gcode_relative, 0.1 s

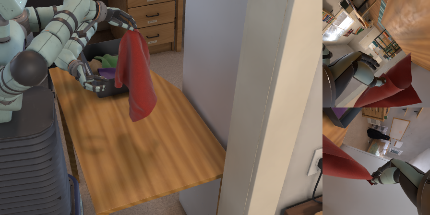R 518 -154 1240, 77 -33 -55, 39 92 1, 0, tips 13 39 105, 19 42 106, 2 38 105. L 408 -116 1003, 95 -30 -11, 31 95 0, 34, tips 13 -16 104, 18 -62 105, 4 -63 105. Base. Camera 372 -1352 1877, 15 76 -63, 98 -20 0

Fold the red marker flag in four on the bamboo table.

T1 G91 G1 X1.1 Y2.2 Z0.3 A0.0 B0.0 C-2.0 S0.0
T2 G91 G1 X0.4 Y0.2 Z-0.2 A0.0 B0.0 C0.3 S34.6
